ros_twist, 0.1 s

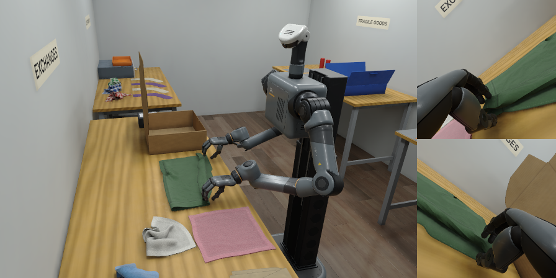R 386 -261 40, 48 -5 -88, 87 -13 48, 30, tips 17 24 123, 26 70 125, 6 70 125, -15 70 121. L 470 128 36, 47 2 -88, -88 -3 -47, 31, tips 17 -23 123, 26 -70 125, 6 -70 124, -15 -70 121. Base. Camera 750 1300 860, -21 -89 -41, -98 22 1

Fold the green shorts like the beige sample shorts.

right_twist: {linear: {x: 0.000, y: 0.000, z: 0.000}, angular: {x: 0.00, y: 0.00, z: 0.00}}
right_gripper: {position: 0.030}
right_thumb: {thumb_x: 0.000, thumb_y: 0.000, thumb_z: 0.000}
right_index: {index_x: 0.000, index_y: 0.000, index_z: 0.000}
right_middle: {middle_x: 0.000, middle_y: 0.000, middle_z: 0.000}
right_ring: {ring_x: 0.000, ring_y: 0.000, ring_z: 0.000}
left_twist: {linear: {x: 0.000, y: 0.000, z: 0.000}, angular: {x: 0.00, y: 0.00, z: 0.00}}
left_gripper: {position: 0.030}
left_thumb: {thumb_x: 0.000, thumb_y: 0.000, thumb_z: 0.000}
left_index: {index_x: 0.000, index_y: 0.000, index_z: 0.000}
left_middle: {middle_x: 0.000, middle_y: 0.000, middle_z: 0.000}
left_ring: {ring_x: 0.000, ring_y: 0.000, ring_z: 0.000}
cmd_vel: {linear: {x: 0.000, y: 0.000}, angular: {z: 0.00}}
